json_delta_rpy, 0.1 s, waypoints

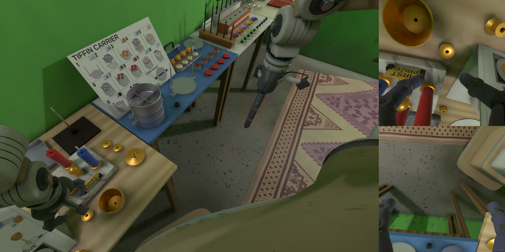R 300 -387 229, 0 1 -100, -49 87 1, 126, tips 0 -74 146, 0 74 147. L 330 199 107, 14 14 -98, -71 71 0, 49, tips 0 33 146, 0 -33 147. Base. Camera 85 -37 621, 52 -28 -81, -48 -88 0

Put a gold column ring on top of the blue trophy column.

{"right": {"position": {"x": 0.1, "y": 0.8, "z": -0.1}, "rotation": {"roll": -0.1, "pitch": 0.0, "yaw": 0.0}, "index": {"index_x": 0.0, "index_y": -0.1, "index_z": 0.0}}, "left": {"position": {"x": -11.9, "y": 10.6, "z": -37.2}, "rotation": {"roll": 0.6, "pitch": -0.3, "yaw": 4.8}, "thumb": {"thumb_x": 0.0, "thumb_y": 0.1, "thumb_z": 0.0}, "index": {"index_x": 0.0, "index_y": 0.1, "index_z": 0.1}}, "base": {"forward": 0.2, "left": -0.4, "turn_left": -0.1}}
